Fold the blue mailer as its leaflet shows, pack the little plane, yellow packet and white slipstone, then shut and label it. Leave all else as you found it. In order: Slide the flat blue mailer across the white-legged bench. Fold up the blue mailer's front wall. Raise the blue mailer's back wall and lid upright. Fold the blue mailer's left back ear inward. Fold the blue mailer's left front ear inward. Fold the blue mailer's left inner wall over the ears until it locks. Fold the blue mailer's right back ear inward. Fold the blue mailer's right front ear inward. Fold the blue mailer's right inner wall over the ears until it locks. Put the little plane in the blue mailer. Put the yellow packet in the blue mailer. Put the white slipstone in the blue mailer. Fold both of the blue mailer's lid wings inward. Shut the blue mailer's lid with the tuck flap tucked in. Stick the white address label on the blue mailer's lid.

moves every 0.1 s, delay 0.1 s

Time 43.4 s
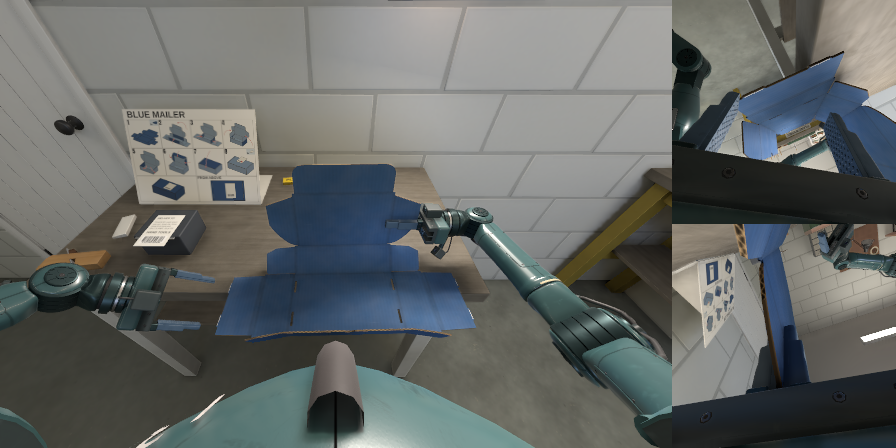C543 R529599356400499497503487401002e594591283 L431620315574564520528444578087e367553239 E500543

L517498502513532508500
L516497503513532508500
R500502501 L517498502513532508500
L517498502513531508500
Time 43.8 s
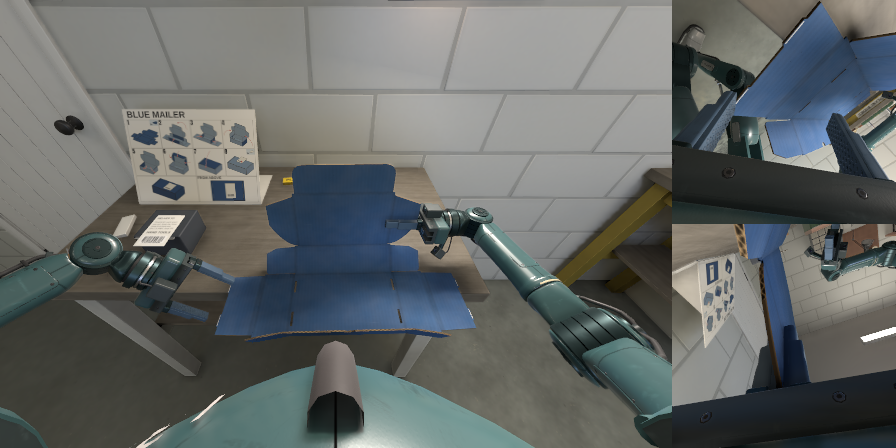C543 R529599356400499497503487401002e594591283 L438619316570572499565438544088e371568246 E500543

L517498502514531508500
L517498503514531508500
L517498502513531508500
L518497503513532509500
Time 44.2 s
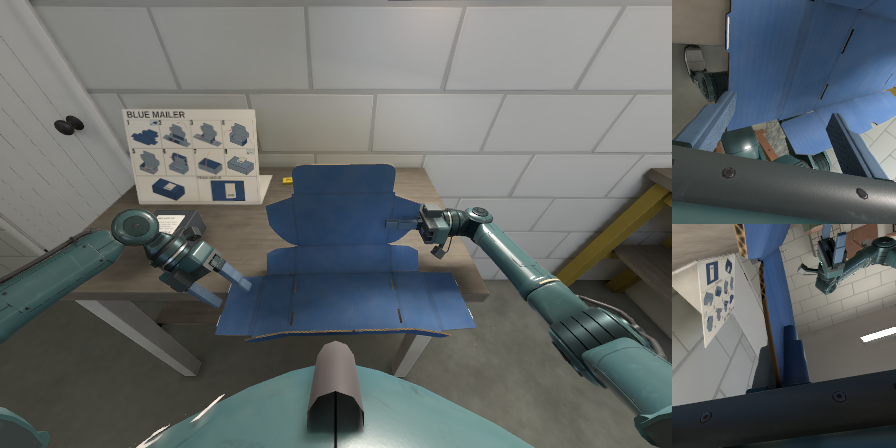C543 R529599356400499497503487401002e594591283 L445618317557581484582442498088e378576258 E500543

L519497503513532508511
L521498503513531508500
L524500502513531508500
L535501503514531508500
